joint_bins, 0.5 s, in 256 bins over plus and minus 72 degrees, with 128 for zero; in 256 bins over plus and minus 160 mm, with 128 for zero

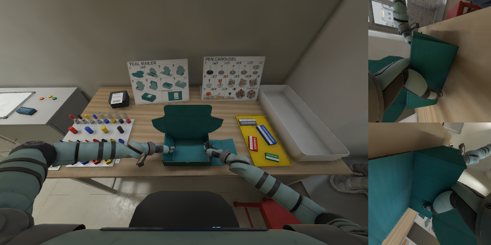R joints 5 40 -42 106 25 -14 -59, 417 -138 49, 88 2 -47, -2 100 0, 0, tips 13 34 104, 17 44 105, 3 44 105. L joints 47 51 -88 100 8 -8 13, 404 92 25, 52 -16 -84, 8 99 -14, 47, tips 13 -10 105, 17 -73 105, 3 -66 106. Torso joints 340. Base. Head 0 49. Camera 87 -2 664, 62 0 -78, 0 -100 0

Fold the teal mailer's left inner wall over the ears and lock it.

128 128 128 128 128 128 128 0 128 128 128 128 128 128 128 128 128 134 130 124 138 139 103 135 130 128 123 128 128 128 128 128 126 128 128 128 128 128 128 128
